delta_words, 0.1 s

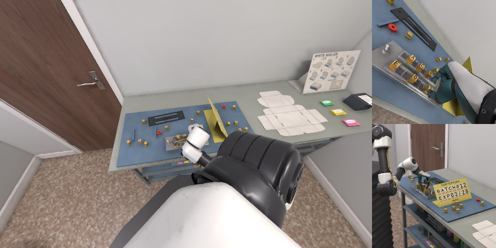R 48 619 367, 16 99 4, -17 -1 98, 13, tips 15 27 124, 15 66 125, 7 45 66, -10 40 60, -22 40 54. Base. Head -46 53. Camera 1548, 0 80 60, 100 0 0

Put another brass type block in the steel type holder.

R left 39 up 6 away 19 ccw 10 tipleft 1 close 1t500500500i500500500m499499507r500500502l501499503 B500500500
